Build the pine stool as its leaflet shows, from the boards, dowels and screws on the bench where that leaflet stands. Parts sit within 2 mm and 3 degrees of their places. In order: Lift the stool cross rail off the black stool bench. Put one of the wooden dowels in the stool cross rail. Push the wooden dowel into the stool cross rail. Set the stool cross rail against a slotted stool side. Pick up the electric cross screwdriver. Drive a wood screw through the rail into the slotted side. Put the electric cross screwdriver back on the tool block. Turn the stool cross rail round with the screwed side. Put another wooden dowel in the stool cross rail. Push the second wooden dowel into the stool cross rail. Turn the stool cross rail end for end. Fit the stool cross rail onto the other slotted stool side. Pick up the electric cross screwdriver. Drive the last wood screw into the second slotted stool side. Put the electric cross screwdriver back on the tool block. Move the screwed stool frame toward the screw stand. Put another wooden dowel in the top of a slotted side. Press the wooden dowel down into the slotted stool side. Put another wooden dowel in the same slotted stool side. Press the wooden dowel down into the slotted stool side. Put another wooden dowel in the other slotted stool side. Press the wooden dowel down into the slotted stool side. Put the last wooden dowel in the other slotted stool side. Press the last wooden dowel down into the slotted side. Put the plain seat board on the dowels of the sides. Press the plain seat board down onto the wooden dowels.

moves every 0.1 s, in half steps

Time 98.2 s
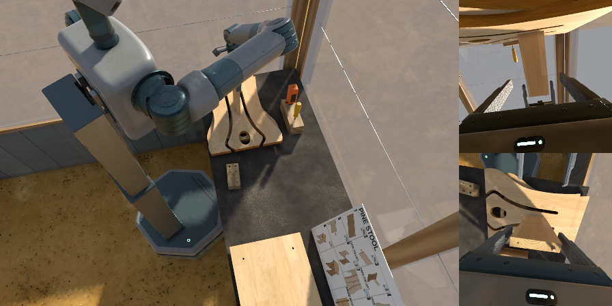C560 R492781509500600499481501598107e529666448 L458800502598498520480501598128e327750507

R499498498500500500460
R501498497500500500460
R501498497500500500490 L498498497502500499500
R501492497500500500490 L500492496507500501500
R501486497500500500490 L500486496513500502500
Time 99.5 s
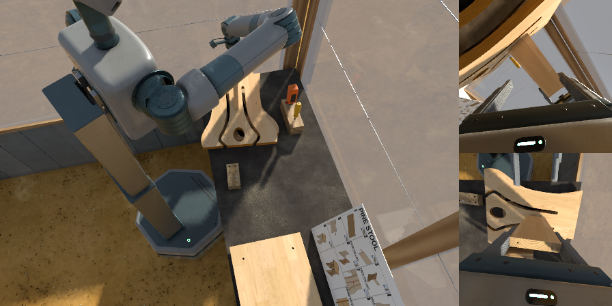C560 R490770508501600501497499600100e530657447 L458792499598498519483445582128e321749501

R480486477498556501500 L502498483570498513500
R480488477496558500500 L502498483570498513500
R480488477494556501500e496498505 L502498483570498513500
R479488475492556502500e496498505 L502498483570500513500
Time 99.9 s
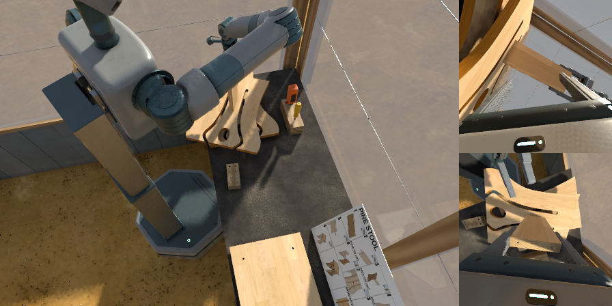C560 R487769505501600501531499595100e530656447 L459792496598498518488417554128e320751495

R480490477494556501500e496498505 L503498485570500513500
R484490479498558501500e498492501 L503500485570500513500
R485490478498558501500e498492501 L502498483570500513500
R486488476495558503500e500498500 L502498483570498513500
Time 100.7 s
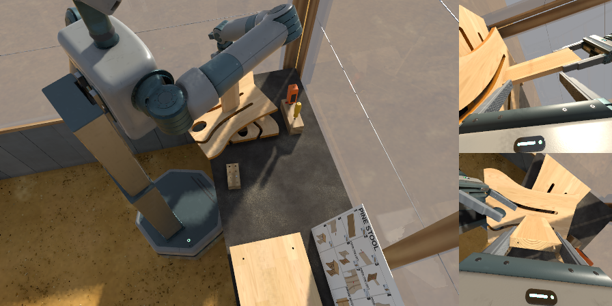C560 R483770500502600501585498553100e529654447 L459793492598499518503402480128e318753482

R494488478496560505500e508504491 L502498483570500513500
R497490479495560503500e508504491 L503498485570498513500
R501490481499560503500e507496492 L503498485570498513500
R502488483499558503500e511496487 L502498483570498513500
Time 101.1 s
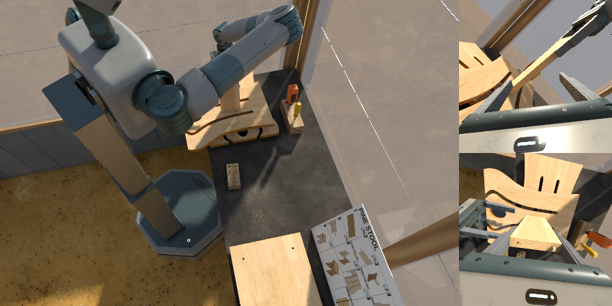C560 R483769497501600500598499519100e530654446 L460792490598499518509418444128e318754475

R503488480496558505500e513504486 L502498483570498513500
R505488481496558505500e511502487 L502498483568498514500
R509490483499560503500e511504487 L501500486568498514500
R511490487504560502500 L503500485568500514500
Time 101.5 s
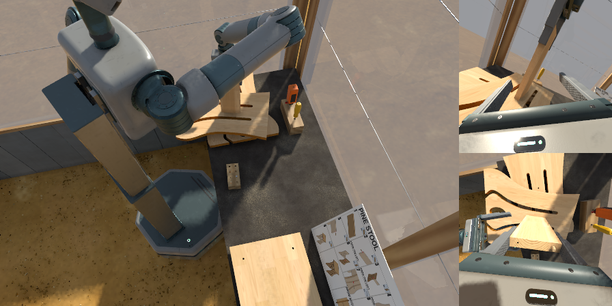C560 R484769495500600498599499488100e532654445 L460792488598500518515442420128e318755467

R512488484502560503500 L503498485570500513500
R513488483498558505500 L505498484568500514500
R514490485498558504500 L512502489560498512500
R516490488499560503500 L521506493550498511500
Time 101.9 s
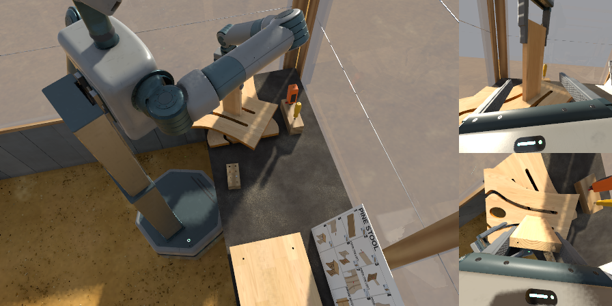C560 R487769493500600498587499450100e534655441 L461793486598501518518482403128e319755461

R518490492503560501500 L536512498536500507500
R518488492504560502500e510496485 L550516504523500503500
R518488492500558504500e510498485 L561520507
R521488493498558505500 L567522508
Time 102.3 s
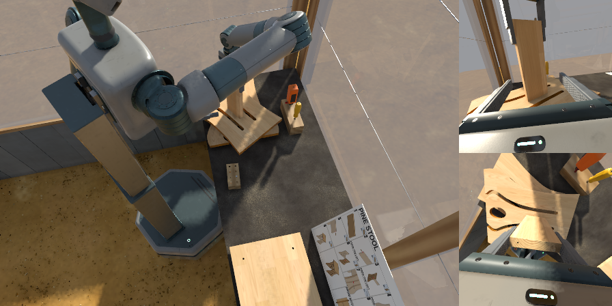C560 R489769492500600499567499426100e536655439 L467795486598500519519498402128e326759459

R523490496501560502500 L565522509501500502500
R522494499504558500500 L559520510501500502500
R517506497504550500500 L545516507
R513520495502538503500 L530510504
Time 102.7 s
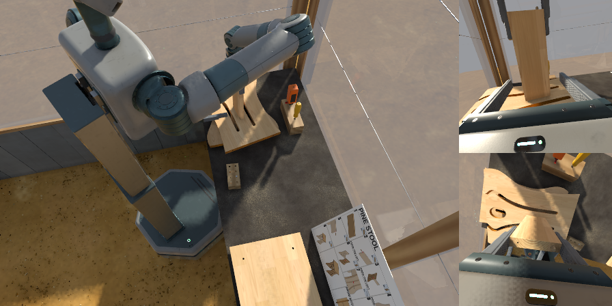C560 R494770492500600500534500406100e538656437 L478799488598500519519499402128e336763461

R508534493499526503500 L516506500
R505540497503516501500
R502536499504508500500 L502500499
R499526498
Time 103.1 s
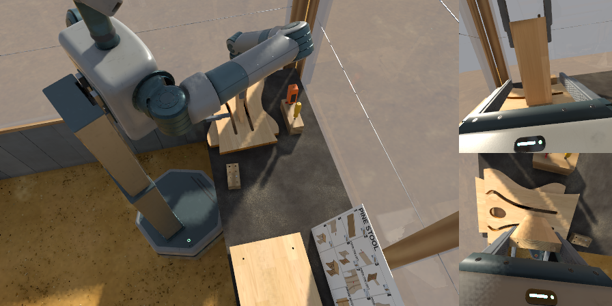C560 R495777492500600500522500402100e538662437 L481800489598501519519499402128e338764461

R498514497e493520508
R498506497e493512508
R499500498e493504508
hold
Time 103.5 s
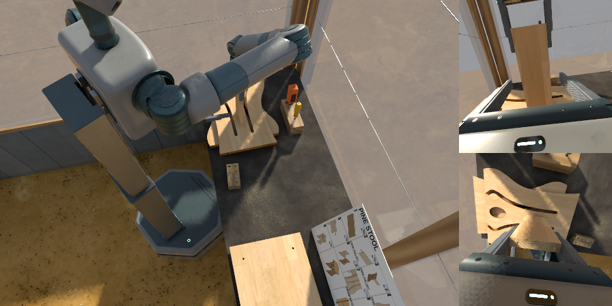C560 R495781492500600500521500402100e538664437 L481800489598501519519499402128e339763461

hold
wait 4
L499496498
hold
hold
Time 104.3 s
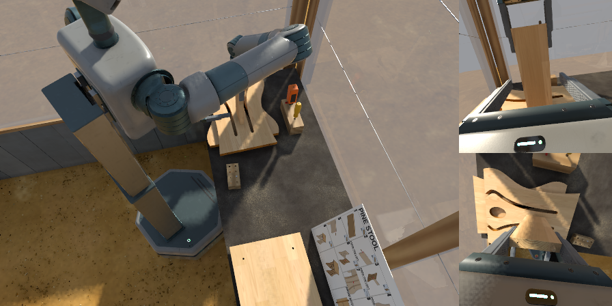C560 R495781492500600500521500402100e538664437 L481800489598501519519499402128e339763461

hold
hold
hold
R499490498501496502500
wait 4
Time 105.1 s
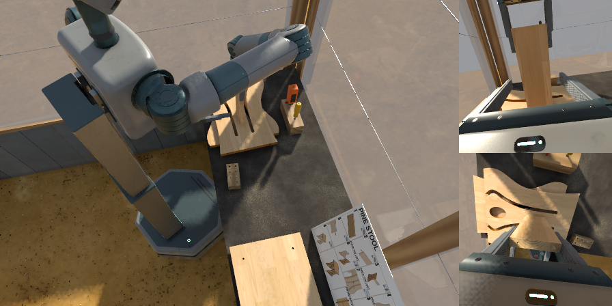C560 R496781492500600500523500403100e538664437 L481800489598501519519499402128e339763461

R496490498501498502528 L513496502502498499500
R496498498500504500500 L531494506502496499500
R498498497499506498500 L554494511502496499500
R500500496 L570496513502496499500
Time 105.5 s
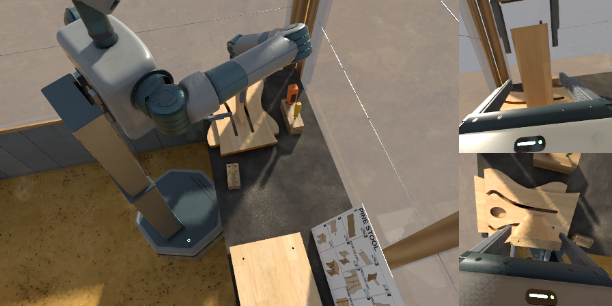C560 R495780492500600500521500402128e538663437 L485799490598500520520500402128e343764461

R501474497 L572498514
R499442498 L565498514
R498412497e508438486 L548496507
R498398497498498501500e507430484 L530496504
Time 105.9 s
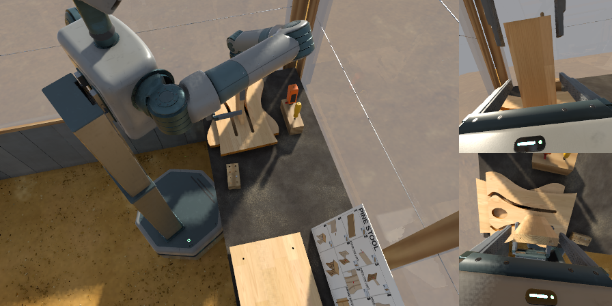C560 R496773492500600500520500402128e539658436 L496799492598500522522500402128e353766461

R497406495e506434485 L514496501
R498424497
R498454497
R499476498
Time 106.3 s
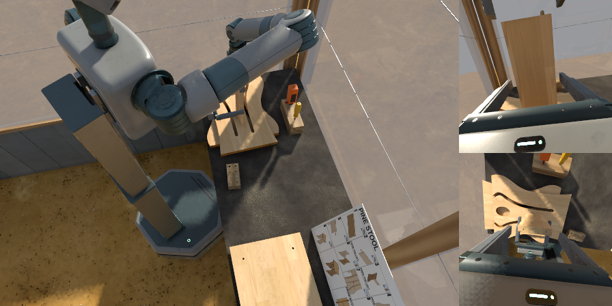C560 R495760491500600499521499402128e539649434 L497799492598500522522500402128e355767462

hold
L499498498
hold
hold
L499498498500500500460
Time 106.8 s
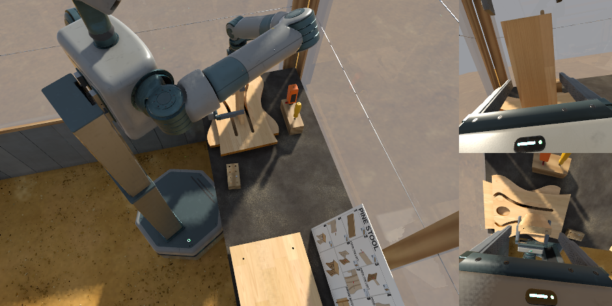C560 R495759491500600499521499402128e539648434 L498799492598500521521500402128e355767461

L499498498500500500460
L499498498500500500460
L498498501500498500460
L498498501500498500490
L498498501500500500490
R499500494503500501500 L498498501500500500490
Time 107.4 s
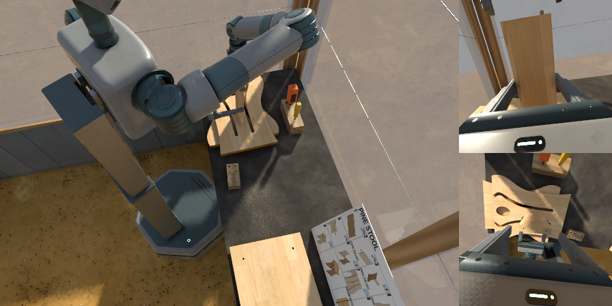C560 R496759491500600499521499402128e539648434 L498799492598500521521500402100e355767461

R500504484506502506500
R502510467511504512500
R506516446516510521500
R509516422525514527500 L499498498
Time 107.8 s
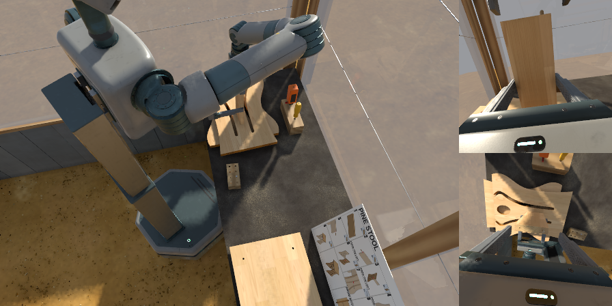C560 R496760489496600503520503402128e544650426 L498799492598500521521500402100e355767462

R511514402530518533500
R512508387534522536500e573548284
R514502379534526536500e556550266
R515498377532528532500e535548257 L499496498
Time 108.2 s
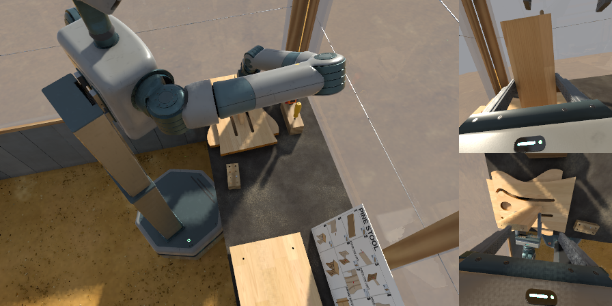C560 R499763471478595523505525403128e556658395 L498799492598500521521500402100e355766462

R518498377532530528500e511552255 L499492498
R517506380529530523500e489554265 L498482501497498499500
R519518384527532519500e469552279 L499464503495498498500
R520534390524530514460e454554301 L498440505487500498500
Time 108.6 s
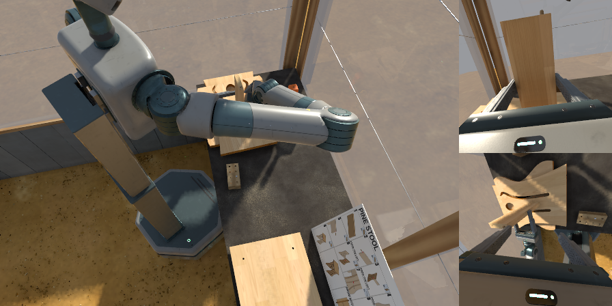C560 R502764452471585543485540410128e556667356 L498798492598501522522499402100e354766461

R520552397524530510460e446552326 L496414509478500494500
R517572408521526504460 L493396513470500487500
R516588422517524502471 L495380516463500484500
R513598438513522499500 L497376520457500481500
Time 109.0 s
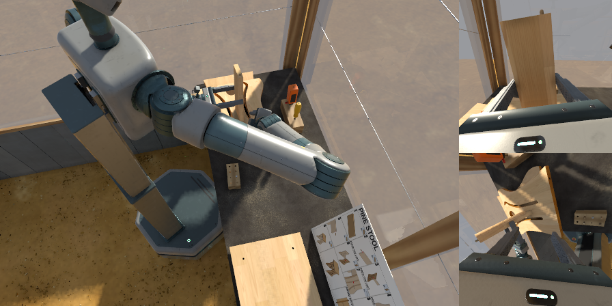C560 R505772438474579556471549418088e547676331 L497788493597504522522485404100e349766461

R511602450511518496500 L497384523457500481500
R510600460509514492500e459576459 L496396521454498480500
R507598468507512492500e461576472 L496402521450498480500
R504594475504510491500e463574479 L494410522444498481500
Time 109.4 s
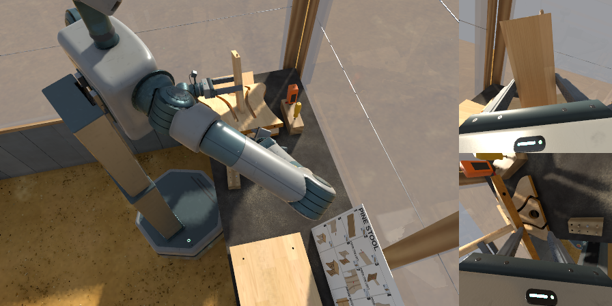C560 R508790430482575564464555425066e540688323 L497770497598504521521456412100e348765462

R503582480502506492500 L494414522433498476500
R499560489 L495426519423500474500
R501534493502502495500 L493448525433500478500
L492464527436500481500
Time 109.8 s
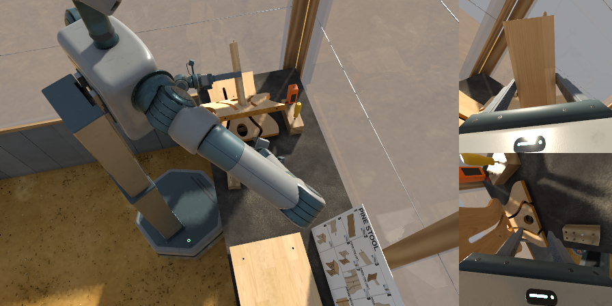C560 R509802427486574565464558427066e536697321 L496759501598502521516426435100e349765461

R497504499 L491482526436498481500
L490498524434498480500
L492514523430498482500
L492526523428500483500
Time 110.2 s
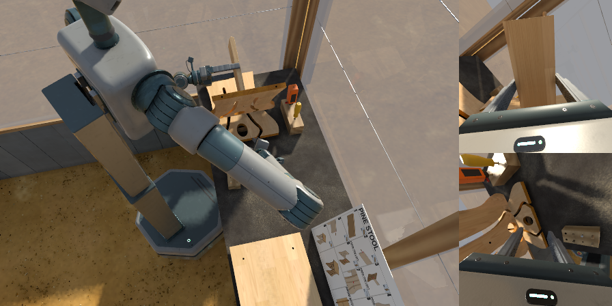C560 R509803427487575565464558427066e535698320 L495759505598501521508407464100e349765462

L492534523427500484500
L490538524428500483500
L490542524427500484500
L490542524427500484500
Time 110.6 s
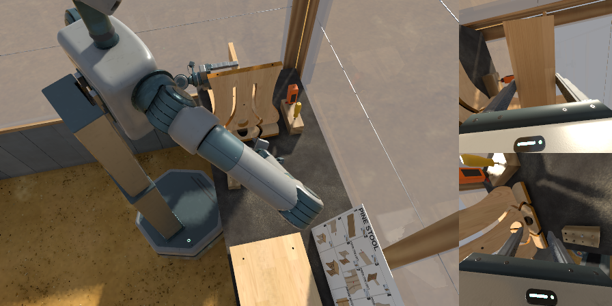C560 R509803427487575565464558427066e535698320 L495765508598501520501400496100e347765468

L490540524427500484500
L492542523427500484500
L492542523427502484500
L491544526427502484500
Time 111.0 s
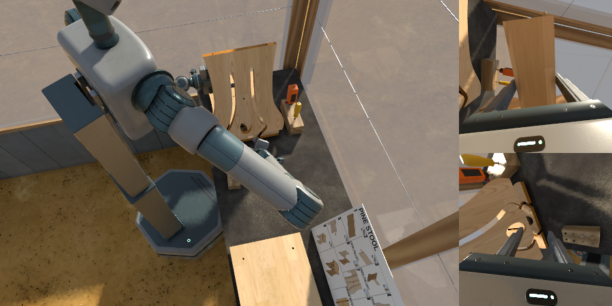C560 R509803427487575565464558427066e535698320 L494773512598500521492407537100e345763482

L488546527428502486500
L486546528428502486500
L488544527428502486500
L489540525428502483500
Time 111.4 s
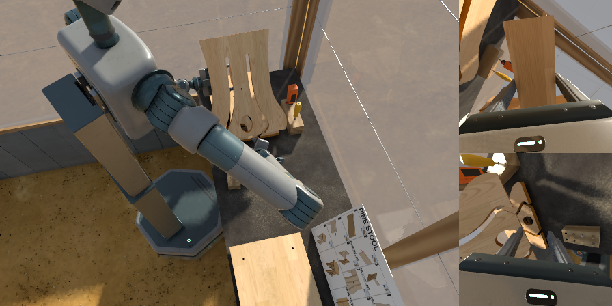C560 R509803427487575565464558427066e535698320 L493782516598500520486428568100e345757503

L490540524428502483500
L490542524429500485500
L491542526429500485500
L491540526429500485500
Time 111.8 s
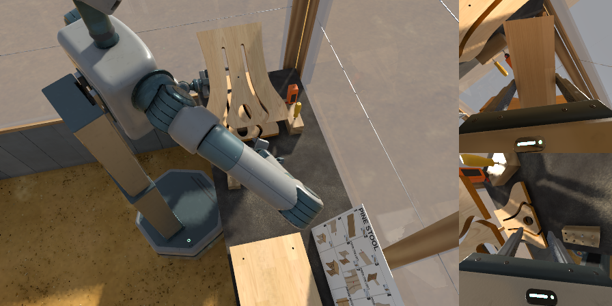C560 R509803427487575565464558427066e535698320 L492790520598500520482460590100e349753514

L492536523434500485500
L493532520442500487500
L495524516456498491500
L495516512468498493500
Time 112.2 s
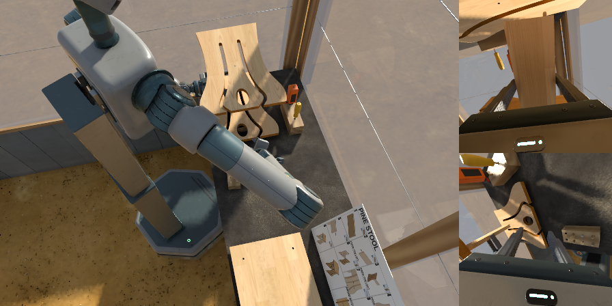C560 R509803427487575565464558427066e535698320 L491796523598500520481493598100e353752518

L497504506481498495500
hold
hold
hold
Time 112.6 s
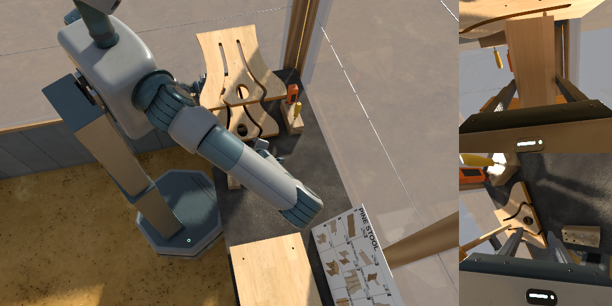C560 R509803427487575565464558427066e535698320 L491798524598501520480500598100e353752519

hold
hold
hold
R496498500
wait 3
L497496499495500496500
L496498498
L496504498493500495500
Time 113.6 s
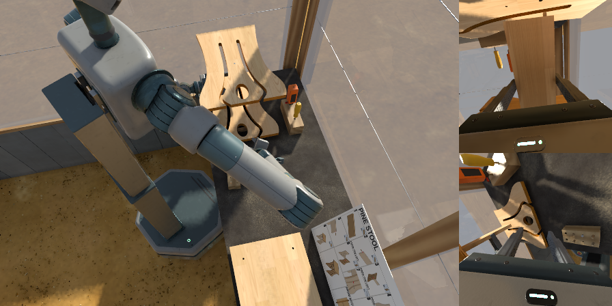C560 R509803427487575565464558427066e535698320 L491798524598500520480501598100e354752519

L496510498491500496500
L499512498493500495500
L499514498493500495500
L499516498
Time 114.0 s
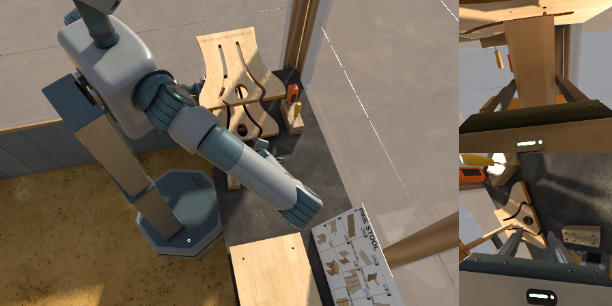C560 R509803427487575565464558427066e535698320 L491801524598500520480504598100e356752518

L497516499
L498516501
L496522500
R497498502 L496528500
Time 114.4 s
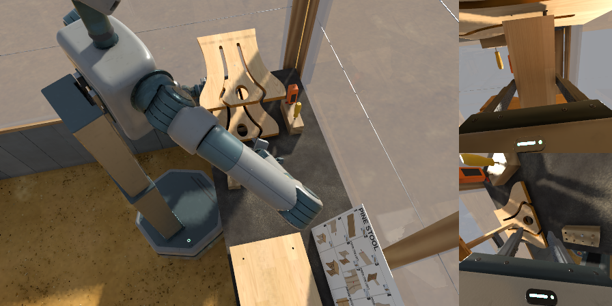C560 R508802427487574565464558427066e535698320 L491803524598498520480504598100e358753518

L494536501
L494538501
L490540503
hold
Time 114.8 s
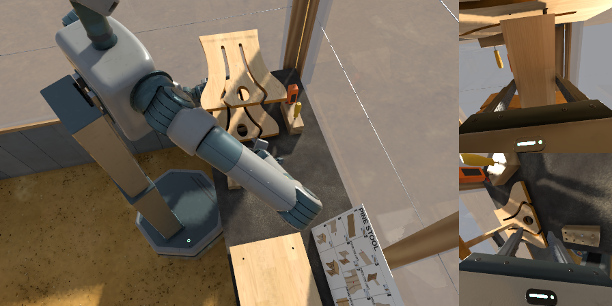C560 R508803427487574566464558427066e535698321 L492803524598494520480502598100e361753517

R499498503
L486540503
hold
hold
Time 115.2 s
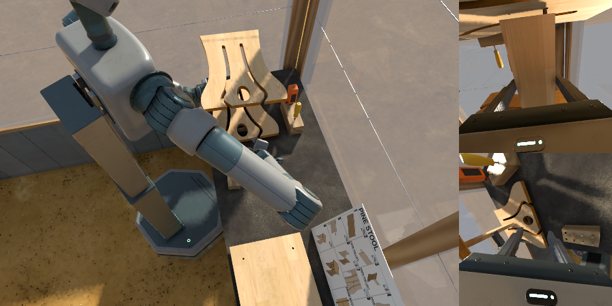C560 R508803427487574566464558427066e535698321 L492803524598494520480502598100e362753517

L485538502
L483532503
L483524503
L483512503
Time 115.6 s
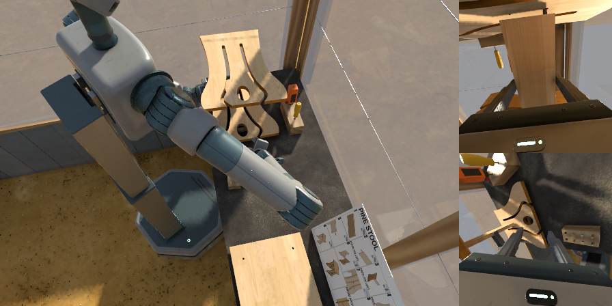C560 R508803427487574565464558427066e535698321 L492803524598495520480502598100e361753518

L485500502
L487486501
L489474501
L490466499
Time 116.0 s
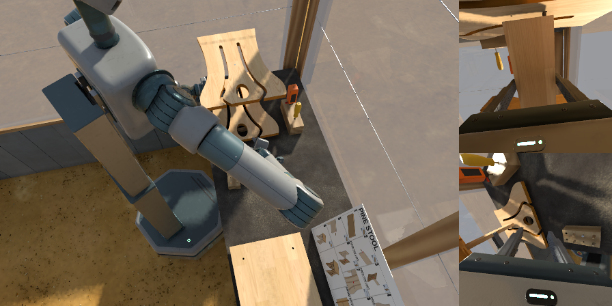C560 R509803428487575565464558427066e535698321 L491802524598501521479504598100e356753518

R496496498500500500500 L495462498
R495498496 L496468498
L498478497501500493500
R497500499 L499486498
